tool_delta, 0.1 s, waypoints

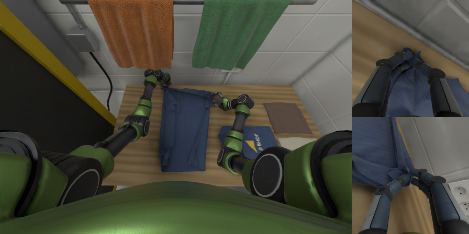R 278 697 544, -48 32 81, 26 -84 49, 0, tips 0 -8 147, 12 7 147, -12 7 148. L -80 722 657, 0 97 25, 91 -10 40, 0, tips 0 5 145, 12 -4 146, -12 -6 145. Base. Head 0 62. Camera 1550, 0 88 47, 100 0 0

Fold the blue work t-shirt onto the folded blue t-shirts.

R501496497500500500501t500521489i500484493m500483492 L498498501501499500500t500468478i500526485m500522487 B501500501 E502500
